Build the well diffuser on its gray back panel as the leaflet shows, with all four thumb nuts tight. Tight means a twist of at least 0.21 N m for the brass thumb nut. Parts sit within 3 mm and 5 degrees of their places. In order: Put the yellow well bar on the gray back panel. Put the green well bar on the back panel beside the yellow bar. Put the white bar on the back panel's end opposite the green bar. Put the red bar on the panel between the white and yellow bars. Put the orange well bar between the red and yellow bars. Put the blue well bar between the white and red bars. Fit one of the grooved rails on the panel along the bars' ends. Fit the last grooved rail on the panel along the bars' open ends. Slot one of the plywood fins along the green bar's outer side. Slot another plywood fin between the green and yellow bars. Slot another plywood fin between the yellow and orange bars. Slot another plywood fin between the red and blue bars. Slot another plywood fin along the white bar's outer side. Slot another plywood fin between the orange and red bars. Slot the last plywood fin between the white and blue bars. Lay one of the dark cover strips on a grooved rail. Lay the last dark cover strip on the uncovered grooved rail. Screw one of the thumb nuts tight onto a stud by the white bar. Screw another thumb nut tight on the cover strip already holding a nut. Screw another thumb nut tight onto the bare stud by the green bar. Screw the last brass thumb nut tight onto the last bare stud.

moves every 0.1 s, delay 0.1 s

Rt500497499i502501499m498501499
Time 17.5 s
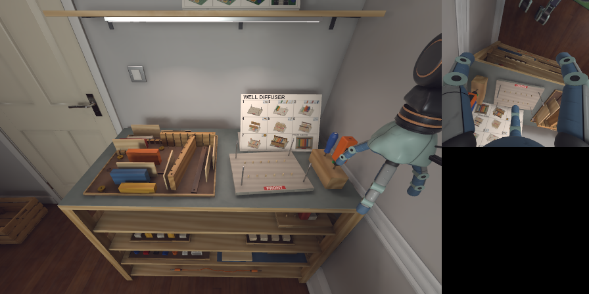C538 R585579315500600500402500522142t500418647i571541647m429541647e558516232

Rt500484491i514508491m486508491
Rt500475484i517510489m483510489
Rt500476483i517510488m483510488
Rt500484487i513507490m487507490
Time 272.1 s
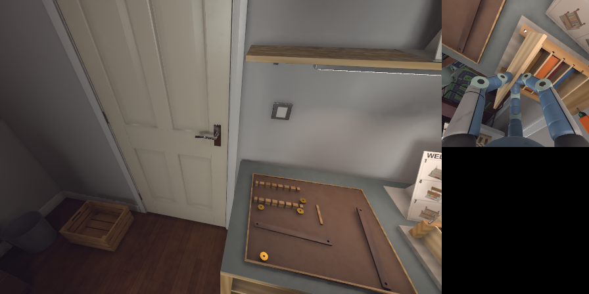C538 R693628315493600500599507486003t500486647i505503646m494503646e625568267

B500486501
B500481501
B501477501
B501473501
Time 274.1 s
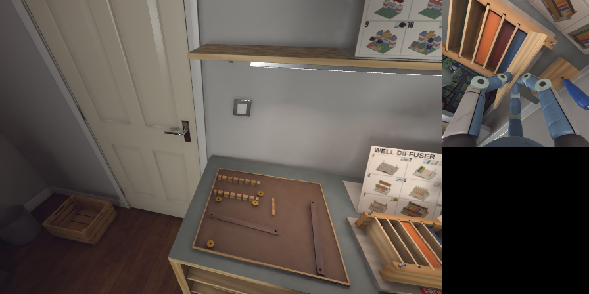C538 R693629315493600500599507486003t500486647i505503646m494503646e625568267

R500509499
R501509498
R501506499
R500503500
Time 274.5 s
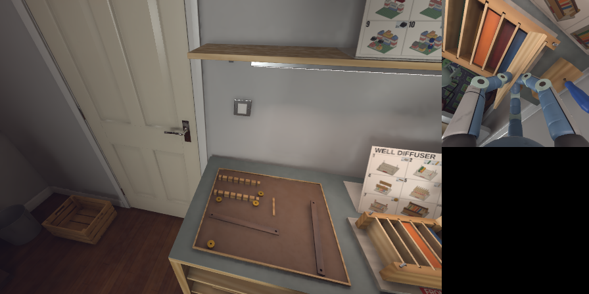C538 R693632315493600500599507486003t500486647i505503646m494503646e625568267

hold
R500500500
hold
hold
R500501500500500498500
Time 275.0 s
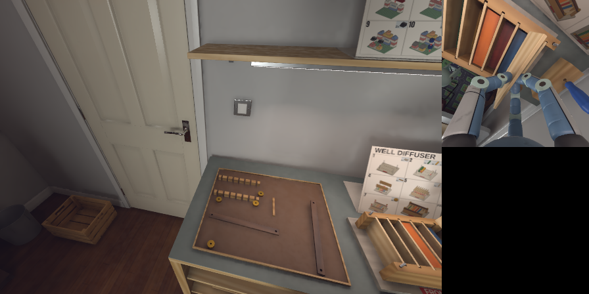C538 R693632315493600500599507486003t500486647i505503646m494503646e625568267

R500502501500500496500
R500503501500500494500
R500504501499500493500
R499505500499500495500
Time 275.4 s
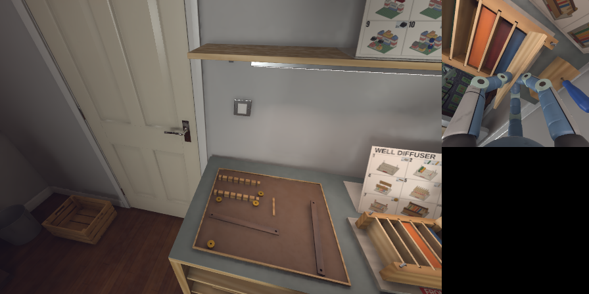C538 R694634315502600499599498486003t500486647i505503646m494503646e621562267

R499505501500500497500
R500505500
R501505500500500499500
R501505500
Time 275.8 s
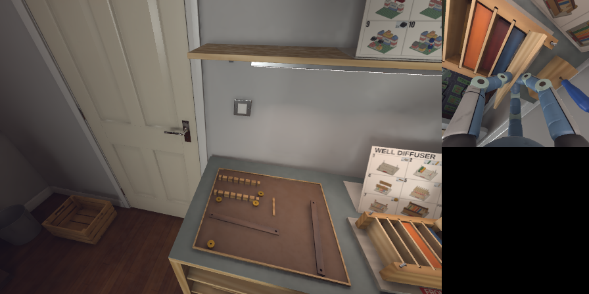C538 R694636315504600499599496486003t500486647i505503646m494503646e620560267

R500505500
R499505500
R500504500
R500502500
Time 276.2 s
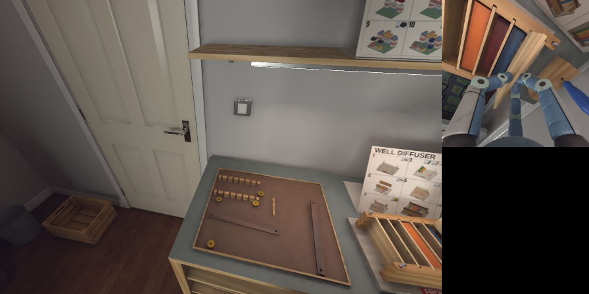C538 R694638315504600499599496486003t500486647i505503646m494503646e620561267

hold
hold
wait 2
R500507500
R500514500
